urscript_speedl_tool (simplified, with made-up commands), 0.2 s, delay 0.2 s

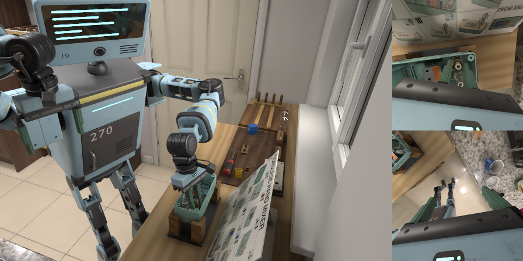R -334 343 546, 0 100 0, -66 0 -75, 110. L 8 630 626, 20 97 -16, -64 1 -77, 24. Base. Camera 760, 1 50 87, 100 -2 0

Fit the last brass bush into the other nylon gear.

right: speedl(in_tool([0.000, 0.000, 0.000, 0.00, 0.00, 0.00]), a=5)
right: rq_move(0)
left: speedl(in_tool([0.025, -0.002, -0.078, 0.00, 0.00, 0.00]), a=5)
left: rq_move(200)
set_base([0.000, 0.000, 0.00])
